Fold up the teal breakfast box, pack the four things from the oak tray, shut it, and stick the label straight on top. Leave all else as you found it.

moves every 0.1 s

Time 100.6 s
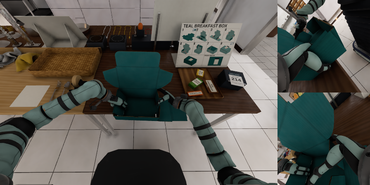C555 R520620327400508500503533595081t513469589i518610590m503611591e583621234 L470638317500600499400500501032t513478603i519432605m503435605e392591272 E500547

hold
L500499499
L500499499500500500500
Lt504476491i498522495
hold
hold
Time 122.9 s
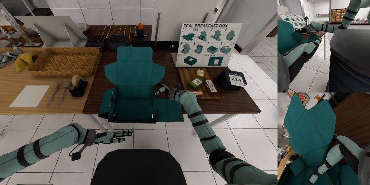C555 R517622340400510500503537593081t513469589i518610589m504610591e580619248 L478629263551570450422513438025t547413562i523379581m504371586e375591230 E500547

L532504513503498500500e524531513
L519500515502497500500
L511499516501496500500
L509500516501496500500
L510499516501496500500
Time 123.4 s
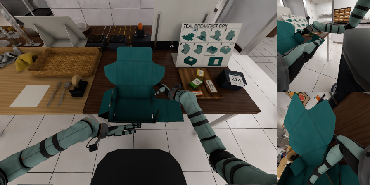C555 R517622341400510500503537593081t513469589i518610589m504610591e580619248 L487630271554571454426514434025t547413562i523379581m504371586e384601237 E500547

L510499516500496500500
L509498515500497500500
L509498514500497500500
L509499508501497500500
L510499501
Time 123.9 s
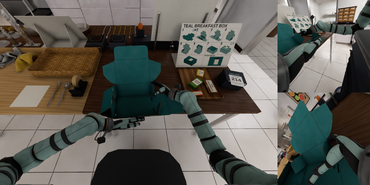C555 R517622340400510500503537593081t513469589i518610589m504610591e580619248 L492630278556571457429514431025t547413562i523379581m504371586e389605242 E500547

L516499494
L523499491
L525498494
L524498498
L514499499
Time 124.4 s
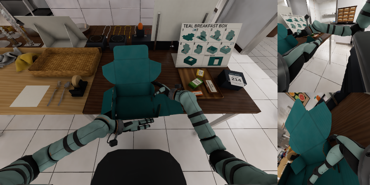C555 R517622340400510500503537593081t513469589i518610589m504610591e580619248 L504630276556571457429514431025t547413562i523379581m504371586e398612243 E500547

L504498499
hold
hold
R498501498501498500500 L500499499
R495504497501496500500
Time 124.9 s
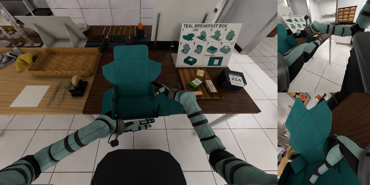C555 R516623340400510498501537593081t513469589i518610589m504610591e580619248 L504630276556571457430514430025t547413562i523379581m504371586e399612244 E500547

R494504497501495500500
R495503496501495500500
R498498493501497500500 L500499501500499500500
R500494490501499500500 L501498503500498500500
R501492488i500500501 L502498504500498500500
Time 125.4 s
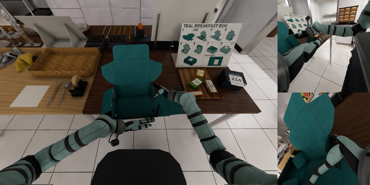C555 R515623337401510492496535594081t513469589i518611589m504610591e580619248 L505630277557571458431514429025t547413562i523379581m504371586e400613243 E500547

R501492488501500500500 L502498505500498500500
R501493488 L501499505500498500500e505503499
R501495488502499501500 L501499505500498500500
R500496488502499501500i500498501 L501499505500497500500m499500499
R501497488502500500500 L501498506
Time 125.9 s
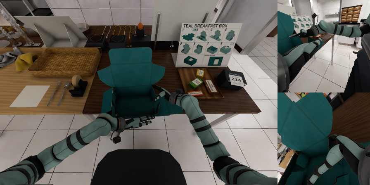C555 R515621331401509492496533594081t513469589i518611589m504610591e582620242 L505630280559571460434514426024t547413562i523379581m504373587e401614243 E500547

R501498488502500500500 L501498505500498500500m498499498
R501498490 L501498504500498500500
R500499493503499501500i500499501 L501499503
R500500496504499501500m499499500
R500501498504500500500 L500499500
